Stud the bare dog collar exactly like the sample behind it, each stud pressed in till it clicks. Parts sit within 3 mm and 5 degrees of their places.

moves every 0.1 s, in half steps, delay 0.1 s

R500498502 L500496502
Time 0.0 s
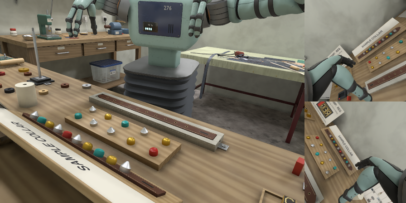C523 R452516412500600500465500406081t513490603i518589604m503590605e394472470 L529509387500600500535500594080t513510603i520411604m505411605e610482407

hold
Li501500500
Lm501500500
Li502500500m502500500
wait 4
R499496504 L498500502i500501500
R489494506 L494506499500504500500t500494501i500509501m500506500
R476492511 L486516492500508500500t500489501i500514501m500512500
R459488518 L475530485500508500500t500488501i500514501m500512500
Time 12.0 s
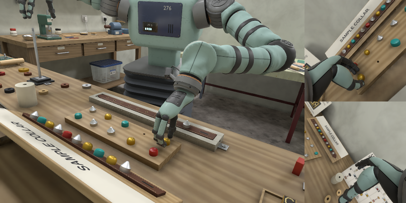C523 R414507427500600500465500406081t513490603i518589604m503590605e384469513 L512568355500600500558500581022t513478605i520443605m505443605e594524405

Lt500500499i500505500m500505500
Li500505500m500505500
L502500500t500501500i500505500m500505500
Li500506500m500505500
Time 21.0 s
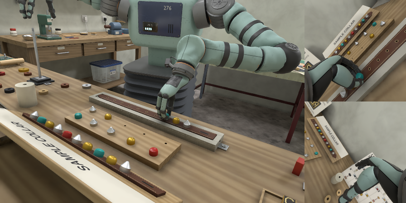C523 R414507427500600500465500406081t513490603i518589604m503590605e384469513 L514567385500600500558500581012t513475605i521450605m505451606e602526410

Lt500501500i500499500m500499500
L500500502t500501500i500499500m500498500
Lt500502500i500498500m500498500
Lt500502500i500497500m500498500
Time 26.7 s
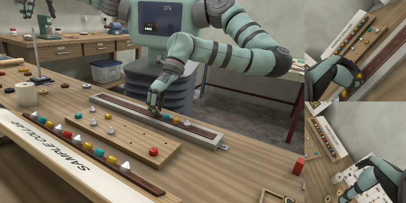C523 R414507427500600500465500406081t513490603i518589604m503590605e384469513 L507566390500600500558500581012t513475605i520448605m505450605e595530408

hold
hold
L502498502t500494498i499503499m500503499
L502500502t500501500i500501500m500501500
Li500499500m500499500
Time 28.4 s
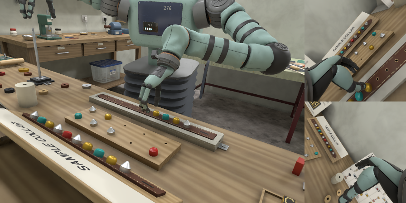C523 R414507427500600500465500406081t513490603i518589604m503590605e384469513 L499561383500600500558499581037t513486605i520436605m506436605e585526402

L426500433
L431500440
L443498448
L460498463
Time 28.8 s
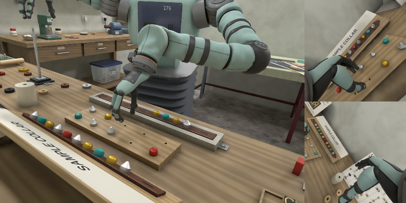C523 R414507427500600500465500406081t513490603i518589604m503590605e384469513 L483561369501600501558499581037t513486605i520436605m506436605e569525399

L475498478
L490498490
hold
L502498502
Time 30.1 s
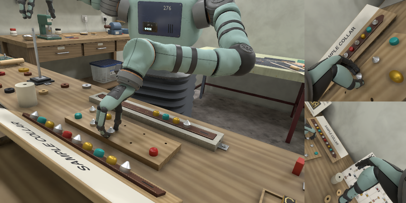C523 R414507427500600500465500406081t513490603i518589604m503590605e384469513 L478569364500600500558500581019t513477605i520445605m506445605e564528401

Lt500494500i500506500m500506500
Lt500498500i500506500m500500499
Lt500493498i499502499m500502499
L502502502t501488496i499503498m499504498
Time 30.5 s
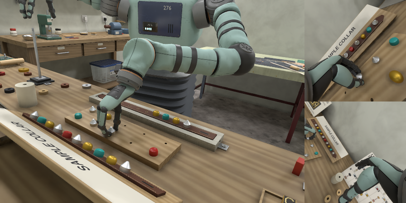C523 R414507427500600500465500406081t513490603i518589604m503590605e384469513 L478568364500600500558500581015t513477606i521450606m506448606e564527401

L502500502t501483495i498504498m499506498
L502486502i499505498
L504470501i499506498m500506498
L511456512t501487496i499507498m500507497
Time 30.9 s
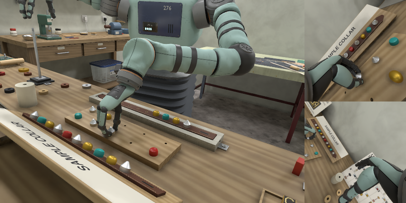C523 R414507427500600500465500406081t513490603i518589604m503590605e384469513 L478567364500600500558500581013t513474605i520449606m505449606e564527400

L522450530
L539466554
L553488575
L559500584e561508510
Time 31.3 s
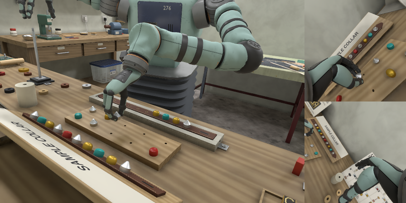C523 R414507427500600500465500406081t513490603i518589604m503590605e384469513 L484559372500600499558500581013t512474605i521449606m505449605e573526400

L562502586
L556502579
L548502568
L534500550
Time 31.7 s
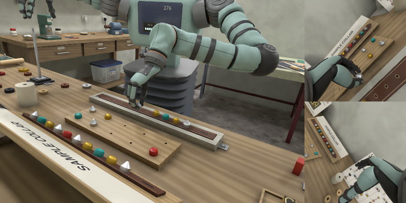C523 R414507427500600500465500406081t513490603i518589604m503590605e384469513 L496560389500600499558501581013t512474605i521449606m505449605e585528403

L523500532
L511500516
hold
hold
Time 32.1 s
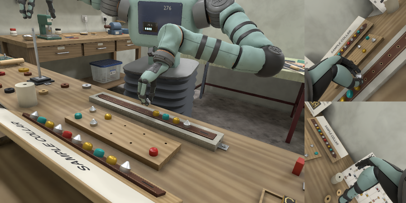C523 R414507427500600500465500406081t513490603i518589604m503590605e384469513 L500560395500600500558500582013t512474605i521449606m505449605e587528404

hold
L502510502
L502522500
L500522500
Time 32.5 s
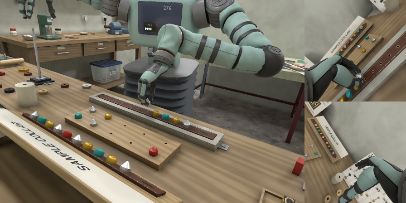C523 R414507427500600500465500406081t513490603i518589604m503590605e384469513 L500562395500600500558500581013t512474605i521449606m505449605e587530405

L500514502
L500510502
L502506502
L502502502
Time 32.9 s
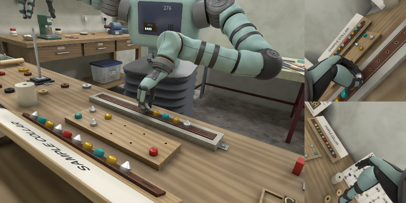C523 R414507427500600500465500406081t513490603i518589604m503590605e384469513 L500566395500600500558500581013t512474605i521449606m505449605e588531406

hold
hold
hold
L502498502t501493499i499504499m500503499
L502500502t500501500i500501500m500501500
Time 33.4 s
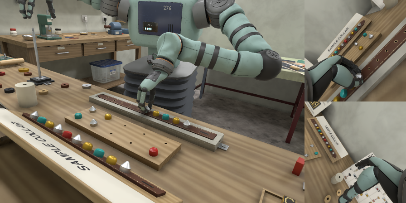C523 R414507427500600500465500406081t513490603i518589604m503590605e384469513 L500567395500600500558500581013t512475605i521449606m505449605e588532406

Li500499500m500499500
L500500502t500501500i500498500m500498500
Lt500501500i500497500m500497500
Lt500502500i500497500m500497500
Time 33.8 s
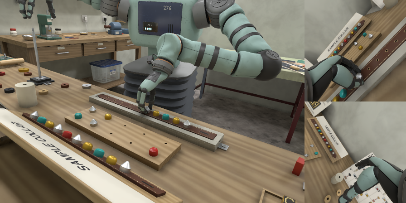C523 R414507427500600500465500406081t513490603i518589604m503590605e384469513 L500567395500600500558500581017t512477605i521447606m505447606e588532407

Lt500507500i500491500m500492500
L502496502t500509499i499489499m500490499
L502486502t500507499
L502476498i500496500m500496500
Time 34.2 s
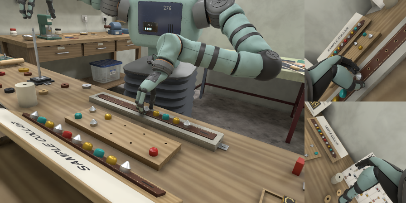C523 R414507427500600500465500406081t513490603i518589604m503590605e384469513 L500566395500600500558500581035t512484604i520437605m505437605e588531406

L503468485i500499500
L505464464
L508476435
L511490412
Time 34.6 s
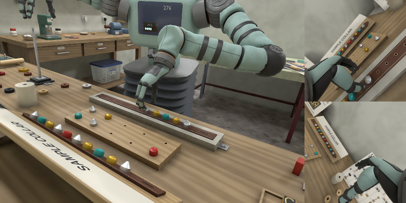C523 R414507427500600500465500406081t513490603i518589604m503590605e384469513 L500561387500600500558500581037t512486604i520436605m505436605e588527404

L513498402
L513500400
L513500398
L513498400
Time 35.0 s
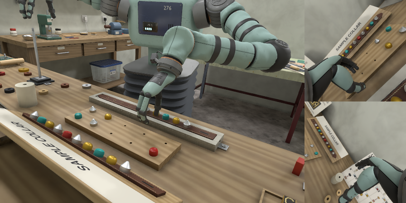C523 R414507427500600500465500406081t513490603i518589604m503590605e384469513 L503561364500600501558499581037t512486604i520436605m505436605e588523402

L511498410
L509498423
L508498446
L506498466
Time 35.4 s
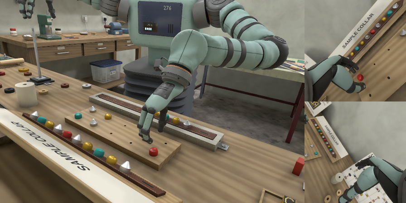C523 R414507427500600500465500406081t513490603i518589604m503590605e384469513 L505561347500600501558499581037t512486604i520436605m505436605e584521400

L503498485
hold
hold
hold
L500514500t500497500i500502500m500503500
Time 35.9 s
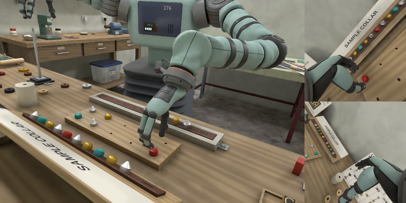C523 R414507427500600500465500406081t513490603i518589604m503590605e384469513 L505561345500600500558500581037t512486604i520436605m505436605e584521400

L500530498t500495500i500505500m500505500
L500532500m500505500
L500526502t500496500i500504500m500505500
L500514502t500496500i500504500m500505500
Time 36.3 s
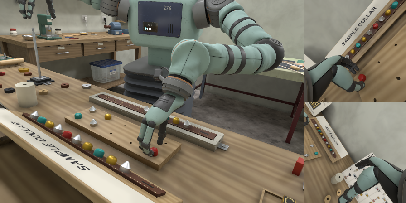C523 R414507427500600500465500406081t513490603i518589604m503590605e384469513 L505567345500600500558500581028t512482604i520440605m505441605e583524401

L502506502i500504500m500505500
Lt500497500i500504500m500505500
Lt500496500i500504500m500505500
Li500504500m500505500
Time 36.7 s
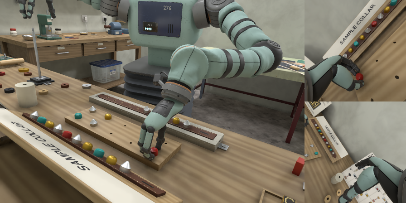C523 R414507427500600500465500406081t513490603i518589604m503590605e384469513 L504569345500600500558500581020t512479604i520445605m505447605e582524401

Lt500496500i500505500m500505500
Lt500495500i500505500m500505500
L502498502t501500500i500505500m500500499
L502488502t501496499i500501500m500502499
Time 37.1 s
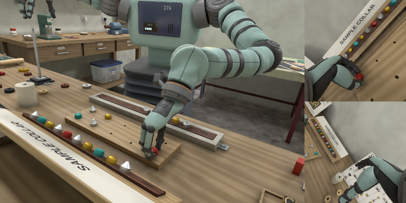C523 R414507427500600500465500406081t513490603i518589604m503590605e384469513 L504568345500600500558500581015t512478605i520450606m505450606e582524401

L503472504t501491498i499502499m500504498
L500456512t501486496i499504498m500506498
L495450527t501486496i499506497m499506497
L488466555m499507497
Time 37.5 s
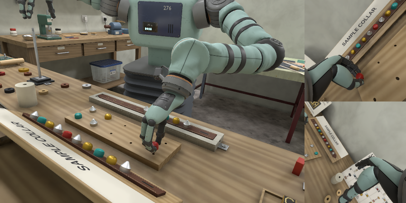C523 R414507427500600500465500406081t513490603i518589604m503590605e384469513 L504562346500600500558500581013t513476604i520449605m506450605e584521400

L483486581i498507498
L482496593
L480498598
L481500600
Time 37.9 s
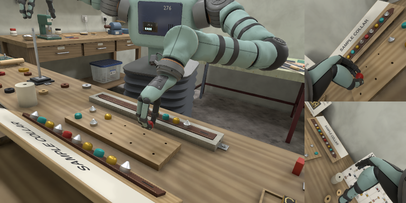C523 R414507427500600500465500406081t513490603i518589604m503590605e384469513 L500560364500600499558500582013t513476604i520450605m505451605e586523402

L481500600
L481500600
L480502596
L482500585
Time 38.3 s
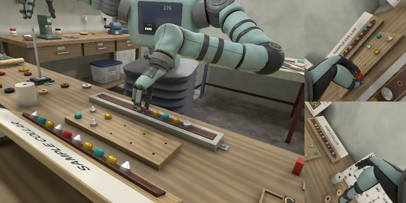C523 R414507427500600500465500406081t513490603i518589604m503590605e384469513 L496560385500600499558500582013t513476604i520450605m505451605e583528403

L486500574
L490500553t499488497m500506498
L494498534
L499496516
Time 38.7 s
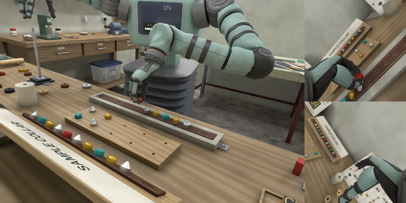C523 R414507427500600500465500406081t513490603i518589604m503590605e384469513 L493561399500600500558500582013t512476604i520450605m505451605e579531404

hold
hold
hold
L500510500
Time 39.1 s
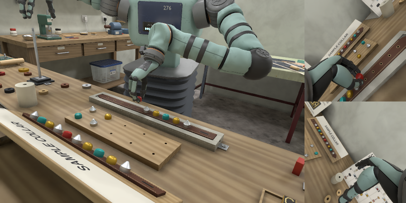C523 R414507427500600500465500406081t513490603i518589604m503590605e384469513 L493560400500600500558500581013t512476605i520450605m505451606e579531404

L500522500
L502522500
L502516500
L502512502
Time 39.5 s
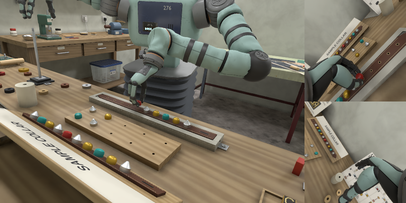C523 R414507427500600500465500406081t513490603i518589604m503590605e384469513 L493565399500600500558500582013t512476605i520450605m505451606e579533405

L502508502
hold
hold
hold
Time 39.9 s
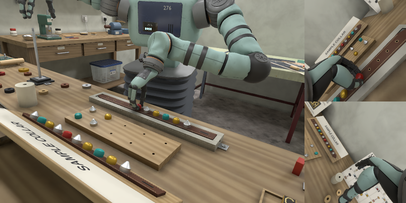C523 R414507427500600500465500406081t513490603i518589604m503590605e384469513 L493567399500600500558500581013t512476605i520450605m505451606e580534406

L500498502t501493499i500503499m500503499
L500500502t501500500i500501500m500501500
L502500502t500501500i500499500m500499500
Lt500501500i500498500m500498500
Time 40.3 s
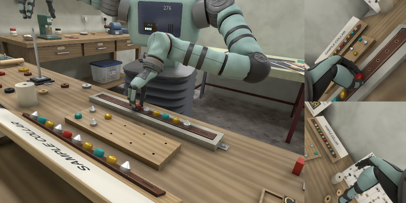C523 R414507427500600500465500406081t513490603i518589604m503590605e384469513 L493567400500600500558500581016t512478605i520449606m505450606e579534406

Lt500502500i500497500m500497500
Lt500502500i500497500m500497500
Lt500507500i500491500m500489500
Lt501508500i500489500m500488500
L502488502t501505500
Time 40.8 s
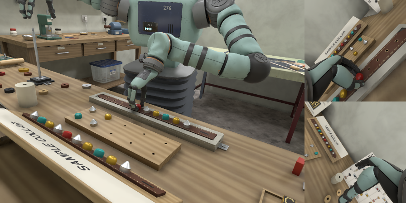C523 R414507427500600500465500406081t513490603i518589604m503590605e384469513 L493567400500600500558500581027t512482605i520443606m505443606e580534406

L500478500
L490468490
L475464476
L455476458e457476480
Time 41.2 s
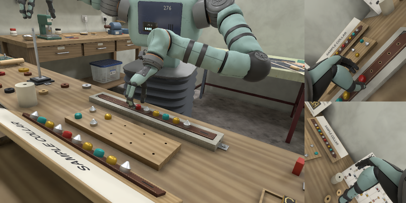C523 R414507427500600500465500406081t513490603i518589604m503590605e384469513 L491562398500600500558500581037t513486605i520436606m505436606e576531403

L438490441
L428498433
L428500433
L435500437
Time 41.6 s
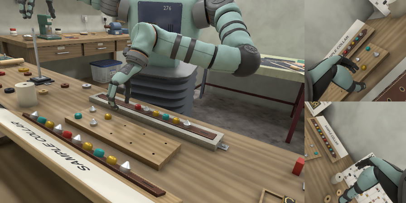C523 R414507427500600500465500406081t513490603i518589604m503590605e384469513 L477561385501600501558499582037t513486605i520436606m505436606e562527401

L447498447
L462498463
L477498478
L490496490
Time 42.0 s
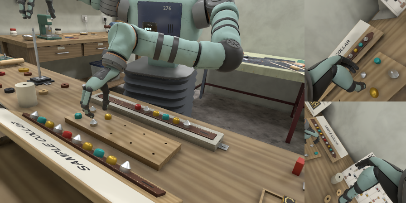C523 R414507427500600500465500406081t513490603i518589604m503590605e384469513 L466561374501600501558499582037t513486605i520436606m505436606e553525401

hold
hold
L504498501
hold
hold
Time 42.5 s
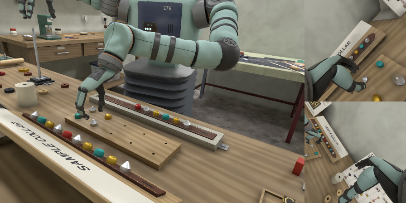C523 R414507427500600500465500406081t513490603i518589604m503590605e384469513 L465561373500600500558500581037t513486605i520436606m505436606e553525401

L502514502t500493500i500506500m500506500
L502530502
L502530500t500493500i500506500m500506500
L504524499t500494500i500506500m500506500
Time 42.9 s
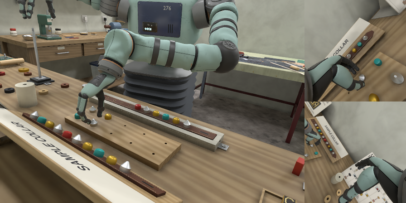C523 R414507427500600500465500406081t513490603i518589604m503590605e384469513 L465567373500600500558500582025t513479605i520442606m505441606e553527402

L502514502t500495500i500506500m500506500
L502506502t500495500i500506500m500506500
Lt500494499i500506499m500506499
L502502502i500503499m500506499
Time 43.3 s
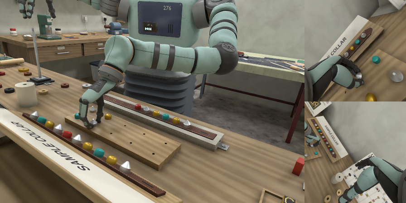C523 R414507427500600500465500406081t513490603i518589604m503590605e384469513 L465568373500600500558500581015t512476605i520448606m505448606e553528402

Lt500496499m500502499
Lt501492498i499504499m500503499
Lt501487497i499506499m500504498
L502498500t502485495i499507498m500506497
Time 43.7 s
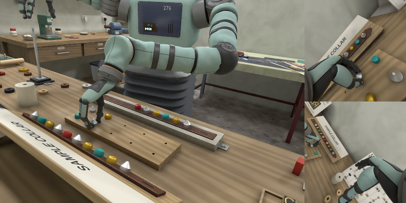C523 R414507427500600500465500406081t513490603i518589604m503590605e384469513 L465569373500600500558500581014t512475605i520449606m505449606e553528402

L502486500
L502470502t502485496i499507498
L511456514
L520452531
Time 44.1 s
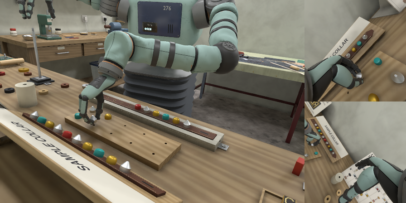C523 R414507427500600500465500406081t513490603i518589604m503590605e384469513 L466564374500600500558500581012t513474605i521448606m506449605e554526401

L537466554e533496493
L551488576
L560500586
L560502586
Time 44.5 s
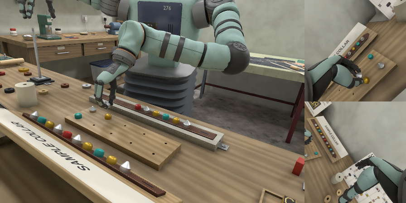C523 R414507427500600500465500406081t513490603i518589604m503590605e384469513 L475560389500600499558501581012t513474605i521448606m506449605e563528401

L554502579
L546502568
L534500550i498508497
L523498532
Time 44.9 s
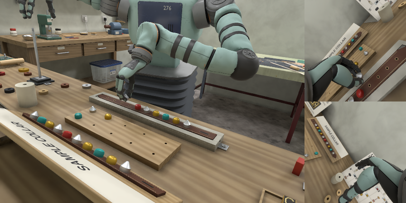C523 R414507427500600500465500406081t513490603i518589604m503590605e384469513 L485560403500600499558501581012t513474605i521448606m506449605e570532403

L511498516
hold
hold
hold
L502510502
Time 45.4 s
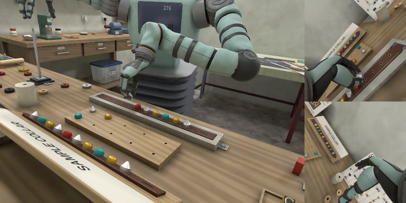C523 R414507427500600500465500406081t513490603i518589604m503590605e384469513 L486560405500600500558500581012t513474605i521449606m506449605e570532404

L504522501
L504522501
L502516500
L502512502
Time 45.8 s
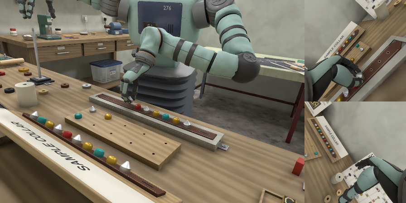C523 R414507427500600500465500406081t513490603i518589604m503590605e384469513 L486565405500600500558500581012t513474605i521448606m506449605e571535405

L502506502
hold
L502498502
hold
hold
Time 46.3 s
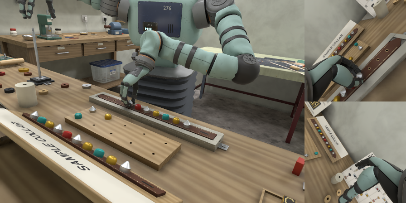C523 R414507427500600500465500406081t513490603i518589604m503590605e384469513 L486567405500600500558500581012t513474605i521448606m506449605e572535406

L500498502t501489497i498506498m500505498
L500500502t500496499i499502499m500502499
L502500502t500501500i500499500m500499500
Lt500501500m500499500
Lt500502500i500498500m500498500
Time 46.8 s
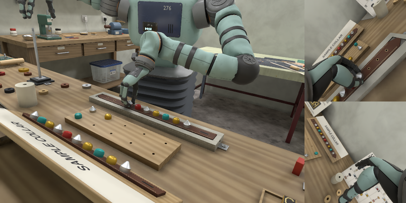C523 R414507427500600500465500406081t513490603i518589604m503590605e384469513 L486567405500600500558500581016t513476605i521447606m506448605e572536406

Lt500502500i500498500m500497500
L502498500t500505500i500494500m500494500
Lt500509500i500490500m500490500
L502488502m500491500
